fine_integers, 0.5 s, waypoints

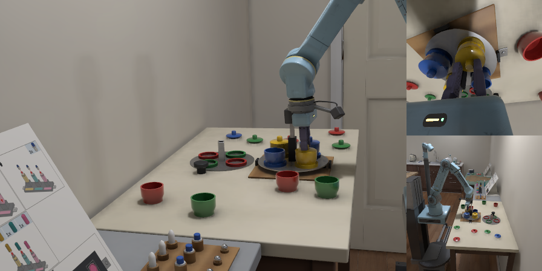R 421 -64 937, -5 1 -100, 9 100 0, 23. Base. Camera 267 1208 1287, 31 -92 -24, -95 -30 -6
42116,-6356,93666,-1359,-30852,-96,2261,0,0,0

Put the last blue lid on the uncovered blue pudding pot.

42140,-7308,97028,-1059,-30964,-139,2259,0,-6,0
